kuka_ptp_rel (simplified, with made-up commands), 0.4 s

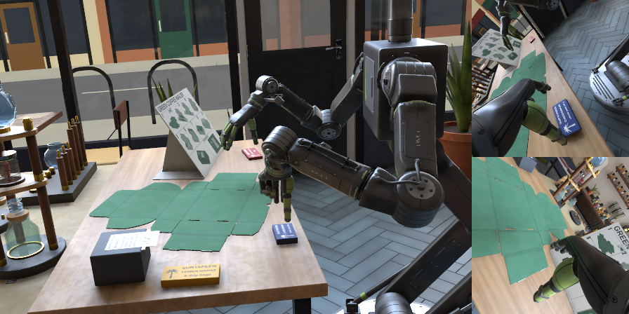R joints 29 29 -14 113 42 -89 -10, 501 -203 894, 12 -8 -99, 79 61 5, 96, tips 15 -12 123, 21 106 124, 4 106 125, -13 107 122, -28 104 102. L joints 6 53 -2 117 89 -87 -50, 346 267 857, 0 -1 -100, -18 98 -1, 96, tips 15 12 123, 24 -105 124, 6 -106 125, -10 -41 67, -21 -39 60. Torso joints 388. Base. Camera 302 1349 1329, 14 -95 -29, -99 -12 -7

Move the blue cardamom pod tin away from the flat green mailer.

R: PTP_REL {A1 -1.91, A2 1.16, A3 3.10, A4 -0.65, A5 3.57, A6 -4.56, A7 4.62}
